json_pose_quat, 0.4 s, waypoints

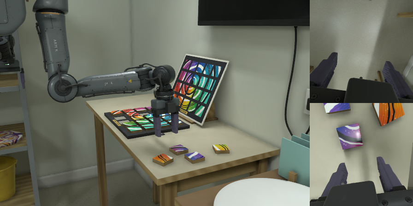R -133 -588 862, -10 0 -100, -8 100 0, 62. L 457 -78 967, 0 0 -100, 0 -100 0, 94. Base. Camera -1032 -129 1246, 88 -40 -26, -42 -91 -1
{"right": {"position": [-0.133, -0.588, 0.862], "rotation": [0.048, 0.039, -0.998, 0.000], "gripper": 0.062}, "left": {"position": [0.457, -0.078, 0.967], "rotation": [0.000, 1.000, 0.000, 0.000], "gripper": 0.094}, "base": [0.000, 0.000, 0.000]}

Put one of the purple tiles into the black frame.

{"right": {"position": [-0.190, -0.607, 0.855], "rotation": [0.002, 0.049, -0.999, 0.000]}, "left": {"position": [0.456, -0.078, 0.967]}}
